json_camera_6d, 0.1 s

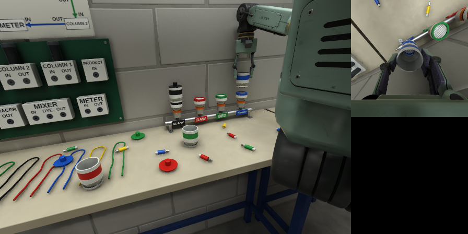R 315 -200 754, 7 93 36, -97 -3 25, 55. Base. Camera 316, -7 -93 -35
{"arm": {"position": [0.315, -0.200, 0.754], "rotation": [-0.238, 0.362, -0.901, -0.969, -0.026, 0.246], "gripper": 0.055}, "base": [0.000, 0.000, 0.000]}

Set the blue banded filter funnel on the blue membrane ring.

{"arm": {"position": [0.316, -0.188, 0.758], "rotation": [-0.238, 0.362, -0.901, -0.969, -0.026, 0.246], "gripper": 0.052}, "base": [0.000, 0.000, 0.000]}
